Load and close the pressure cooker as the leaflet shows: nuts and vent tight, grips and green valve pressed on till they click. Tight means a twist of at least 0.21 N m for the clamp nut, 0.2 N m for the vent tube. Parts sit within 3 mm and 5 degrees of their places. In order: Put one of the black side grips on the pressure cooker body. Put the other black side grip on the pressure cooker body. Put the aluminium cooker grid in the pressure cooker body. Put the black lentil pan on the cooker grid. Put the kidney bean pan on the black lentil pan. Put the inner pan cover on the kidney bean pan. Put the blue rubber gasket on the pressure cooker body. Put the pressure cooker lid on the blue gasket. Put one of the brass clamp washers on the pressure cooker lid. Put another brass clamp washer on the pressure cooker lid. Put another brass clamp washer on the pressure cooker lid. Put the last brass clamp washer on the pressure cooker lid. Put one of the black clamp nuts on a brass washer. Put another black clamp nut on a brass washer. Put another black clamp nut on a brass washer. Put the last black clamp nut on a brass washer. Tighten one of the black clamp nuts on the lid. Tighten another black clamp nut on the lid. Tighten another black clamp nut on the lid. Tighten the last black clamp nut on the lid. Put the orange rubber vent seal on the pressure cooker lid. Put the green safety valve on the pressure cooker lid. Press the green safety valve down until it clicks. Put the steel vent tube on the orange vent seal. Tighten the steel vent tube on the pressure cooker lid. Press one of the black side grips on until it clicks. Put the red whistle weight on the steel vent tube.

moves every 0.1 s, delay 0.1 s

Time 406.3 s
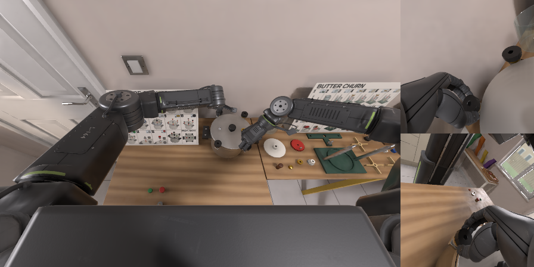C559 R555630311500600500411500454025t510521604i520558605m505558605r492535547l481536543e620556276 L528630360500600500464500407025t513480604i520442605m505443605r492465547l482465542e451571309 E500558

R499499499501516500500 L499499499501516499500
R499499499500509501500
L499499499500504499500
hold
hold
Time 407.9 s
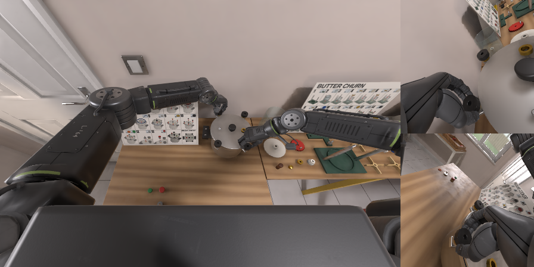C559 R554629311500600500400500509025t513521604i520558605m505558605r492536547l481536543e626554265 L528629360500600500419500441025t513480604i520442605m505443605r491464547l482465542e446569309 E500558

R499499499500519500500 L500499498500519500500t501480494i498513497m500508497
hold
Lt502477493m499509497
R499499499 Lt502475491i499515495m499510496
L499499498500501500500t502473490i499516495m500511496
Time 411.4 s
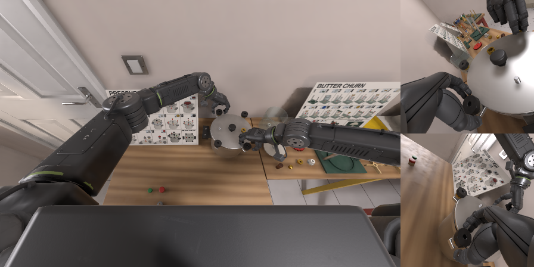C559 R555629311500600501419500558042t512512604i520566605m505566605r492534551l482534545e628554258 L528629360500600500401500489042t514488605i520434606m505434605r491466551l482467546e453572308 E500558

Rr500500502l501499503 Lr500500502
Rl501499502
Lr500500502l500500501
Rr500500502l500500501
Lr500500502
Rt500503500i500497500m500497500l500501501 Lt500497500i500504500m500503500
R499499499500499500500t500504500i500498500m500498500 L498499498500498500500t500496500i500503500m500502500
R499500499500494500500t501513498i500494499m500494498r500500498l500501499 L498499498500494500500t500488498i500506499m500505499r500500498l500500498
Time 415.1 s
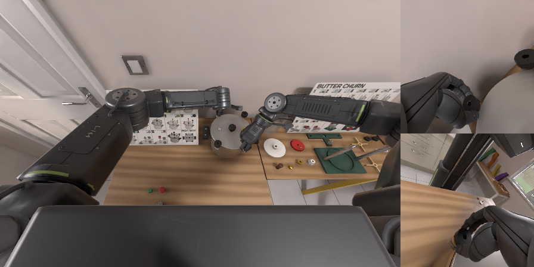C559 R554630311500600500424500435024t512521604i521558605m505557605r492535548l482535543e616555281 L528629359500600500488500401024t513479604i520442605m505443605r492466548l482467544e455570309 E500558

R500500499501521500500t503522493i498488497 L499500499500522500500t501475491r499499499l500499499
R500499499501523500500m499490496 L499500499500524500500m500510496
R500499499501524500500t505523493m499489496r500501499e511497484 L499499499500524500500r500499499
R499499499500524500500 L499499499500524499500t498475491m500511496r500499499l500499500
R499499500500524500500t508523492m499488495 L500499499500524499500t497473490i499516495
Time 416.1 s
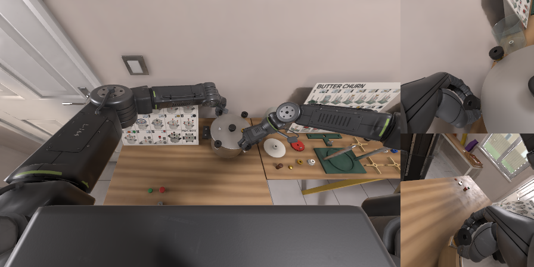C559 R554630311499600500402500479024t509521604i521557605m504557605r492536547l482535543e623554271 L528630360500600500442500419025t517480604i520442605m505443605r492464547l482465543e447568310 E500558

R499499499t510526491
Lt493475491i498514496m500509497
R499499499500506499500m500488495 L499500498500495500500i499513496
R499499499500513499500t510526491 L499500498500488500500t496476492m500508497
R500499498500518500500t510525491 L499500498500483500500t499477492
R500499498501520500500 L500499498500481500500t500478493e510501500
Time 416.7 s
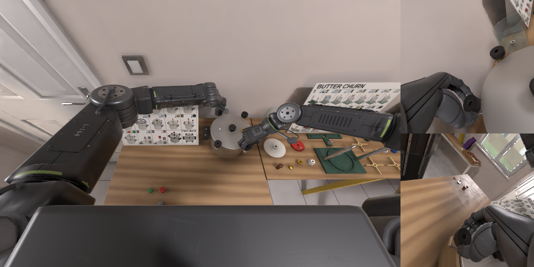C559 R554630311500600500401500483024t510521604i521557605m504557605r492536547l482535543e624554270 L528630360500600500445500416024t510479604i520442606m505443605r492464547l482465543e448568310 E500558

R500499498500516500500 L500499498500486500500
R499499499500510500500 Lt503478493i498512497
Rt512525491m500489496
Lt506478494
hold
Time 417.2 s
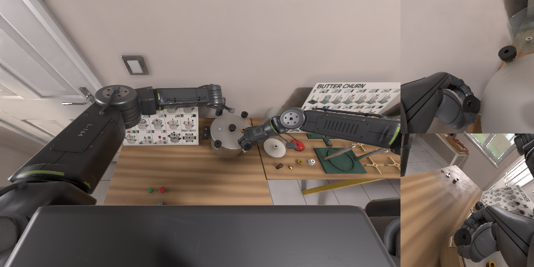C559 R554630311500600500400500502023t509521604i521557605m504557605r492536547l482535543e625554266 L528630360500600500460500408024t507479604i521443605m505443605r492464547l482465543e450568310 E500558

Lt507479494
R499499498500503500500 Li497511497m500508497
R499499498500506500500 Lt507480494
R500499498500508500500t513524491 Lt507480494
Lt508479493
hold
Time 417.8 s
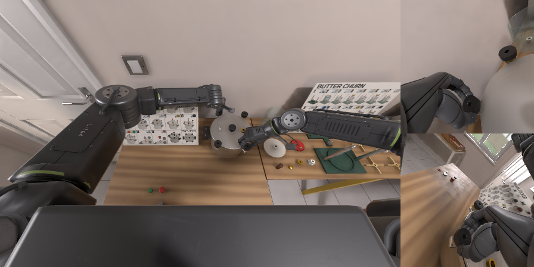C559 R555630311500600500400500507023t510521604i521558605m504557605r492536547l482535543e626554266 L528630360500600500460500408024t508480604i520443606m505443605r492464547l482465543e450568310 E500558

R499499498t514524491i496486495 Lt509477493i498512496
Re500496502 Lt509475492i498513496m499509497
Li498514495m499510496
Rt513527489i498484495m500489495 Lt509474491
Rt513529488i498483495m500488495 Lt510474491
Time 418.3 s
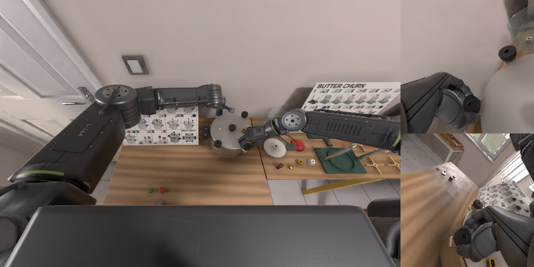C559 R555629311500600500400500508024t511521604i519558605m504556605r492536547l482535543e626553265 L528629360500600500460500408024t509479604i520443605m505444605r492464547l482465543e450568310 E500558

Rm500487495 Lt510473490
Rt513529488 Lt510471489i497515495m500511496
R499499498501493500500 Lt511471489
R499499498501485500500m500488495 Lt511472489
R499499498500479500500t513528489
R499499497500478499500t510523493i498486496m500491497 Lt509477493i499512497m500508497
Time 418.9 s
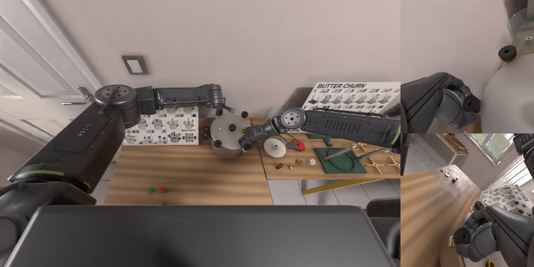C559 R555629312500600501400500499024t513521604i520559605m504556605r492536547l482535543e625553266 L528629360500600500460500408024t509479604i519443605m505444605r492464547l482465543e450568309 E500558

R499499497500484500500t502509498i499494499m500497499 Lt504491498i499505499m500503499
R499499496500491500500t497500500i501500500m500501500 Lt500501500i500499500m500499500
Rt497499500i500501500m500502500 Lt500501500m500499500
Rt498499500i500501500m501502500 Lt500501500i500498500m500498500
Rt499498500i500502500m501502500 Lt501502500i499498500m500498500
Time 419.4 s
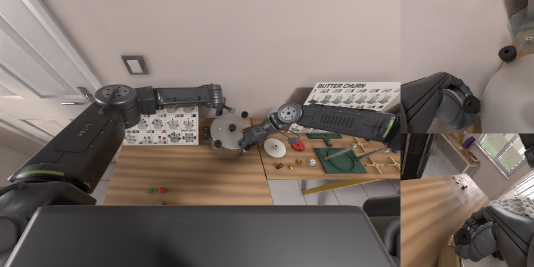C559 R554629311499600501402500482028t513519605i520561606m504558605r492536547l482535543e624554270 L528629360500600500460500408028t508482604i520441605m505442605r492464547l482465543e450568310 E500558

Rt500495500i500505500m500505500r500500501l500500501 Lt501505500i499495500m500495500r500500501l500500501
Rt500493500i500507500m501508500r500499503l500500502 Lt503507500i500493500m500492500r500502503l500502502
Rt500495500i500504500l500499502 Lt503505500i501495500m500494500r500503504l501503503
Rm501503500r500498505l500498505 Lt502502500i501498500r500501504l500501503
Rr500500503l500499503 Lt501500500r500500503l500500503
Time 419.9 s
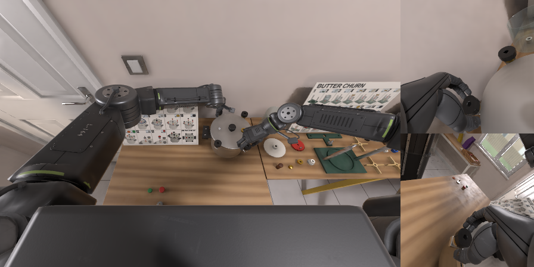C559 R554629311499600500402500482042t512513605i520567606m505567605r492535550l482534545e623554270 L528629360500600500460500408042t512488604i520434605m505434605r492466550l482467546e450568310 E500558

Rr500500503l500500503 Lr500500502l500500502
Rr500500502 Lr500500502
Rl501500502 Ll500500501
Rr500500502 Lr500500502l500500501
Ll501500501
Rr500500501 Ll501500501
R499496499 L498495499r500500501
R499487499 L498487498l500500501
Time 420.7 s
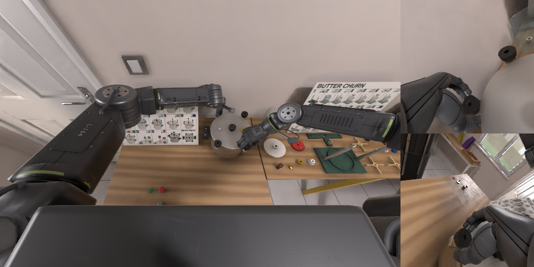C559 R554629311499600500402500482042t512512605i520567606m505566605r492534555l482533550e623554270 L528629360500600500460500408042t512488604i520434605m505433605r492466555l482467549e450568310 E500558

R499482502m500501500 L498482496t501501500i500499500
R500481506 L498482491
R501486515500499499500 L497486482500499500500
R502491530500498499500e488496520 L496490468e486494500
R504494545500496499500e481498531 L494494454500498500500e483497499
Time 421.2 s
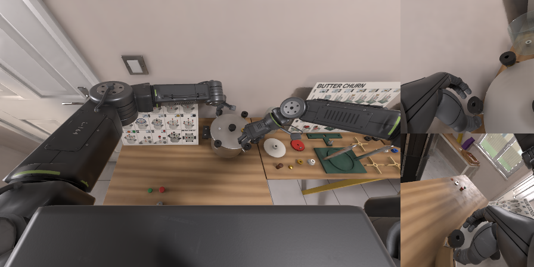C559 R555624313500600500402500482042t512512605i520567606m505567605r492534555l482533550e624552270 L528624358500600500460500408043t513489604i520433605m505433605r492466555l482467550e448565310 E500558

R505496558500495500500e473500540 L492496442500496500500e484498499
R505496566500493500500 L491497433500495500500e486502498
R506496570500492500500 L491497428499494500500e493491501
R505496567501492499500 L492497429499494500500e501481503
R505496561501494499500 L492497435e509470505
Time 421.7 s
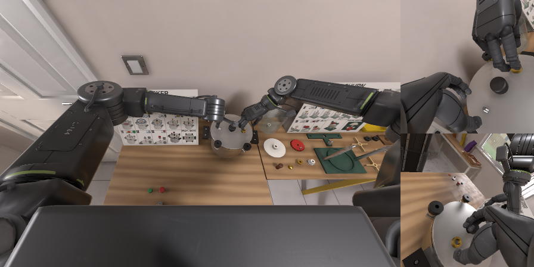C559 R557623335500600499403500475043t512512605i520567606m505567605r492534555l482533550e614553284 L525622336501600501465501406043t513489604i520433605m505433605r492466555l482467550e442565310 E500558

R504497550501496499500 L493499446499497501500e511470505
R503501536 L494503460e513479503
R501503522 L496504474e510487502
L497504486e505494501
R499502503
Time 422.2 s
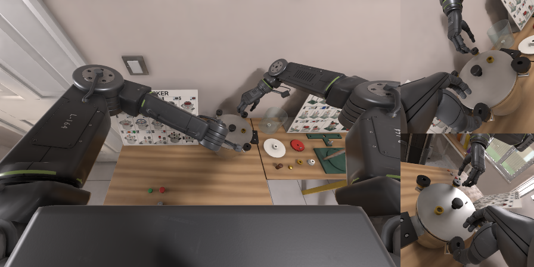C559 R560623355500600499405500469043t512512605i520567606m505567605r492534555l482533550e599556297 L523623316501600501469501405043t513489604i520433605m505433605r492466555l482467550e445556311 E500558

hold
hold
R499500499
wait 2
R499504498 L499504499e503499500
R499509498t501501500 L499510499t500499500e505500500
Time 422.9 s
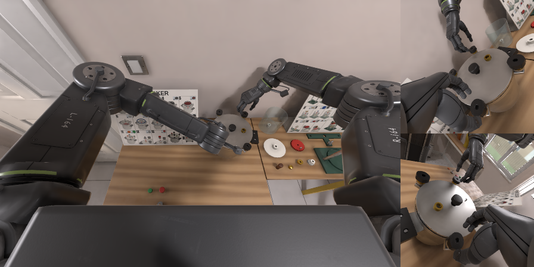C559 R560623356500600500405500469043t512512605i520567606m505567605r492534555l482533550e598557298 L523623315500600500469500405043t513489604i520433605m505433605r492466555l482467550e446555311 E500558

R499514498i500499500m500498500 L499514499t500494500i500503500m500502500e504503500
R499515498t500503500i500497500m500497500 L499515499t500498500i500502500e503505500
R499513498t500505500m500498500 L499513499t500494500i500504500m500503500
R499509498t501517497i499491499m500493498r500500498l500500499 L499509499t501481496i499510498m500509498r500500498l500500498
R499505499t500505499i500497499m500497499r500499500l500499500 L499505499t500497500i500502500m501501500r500501500l501500500
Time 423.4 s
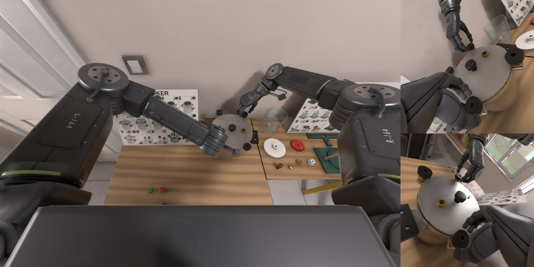C559 R560628356500600500405500469038t513515605i520564606m505565605r492534555l482533550e597559298 L523628315500600500469500405037t513485604i520436605m505435605r492466555l482467550e447556311 E500558

Rt500497500i500501500m500500501 Lt500504501l500500501
Rt500494500i501503500m500502501r500500501l500500501 Li500496501r500500501l500500501
Rt500497501i500498501m500499501 Lt500502500i500502500m500502500
Ri500495500m500495500 Li500505500m500504501
Ri500495500m500495500 Lt500499500i500506500
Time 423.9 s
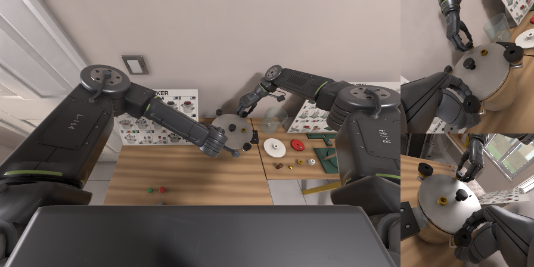C559 R560630356501600500405500469035t512515604i520563605m505563605r492534555l482533550e596560299 L523629315500600500469500405035t513484605i520437606m506437605r492466555l482467550e448556311 E500558

Rm500495500 L499499498i500505500m500505500
Rt501509499i500495499m500497499 Lt500494499i500504499m500503499
Rt502524493i499488496m500491496r500500498l500500498 Lt501479494i499511496m499509496r500500498l500500498
Rt504535486i498482494m499485493l501500498 Lt503466487i498517494m499515493
Rt504536483i497480493m499483492r500500497l501500498 Lt504464484i497520493m499517492r500500497l501500498
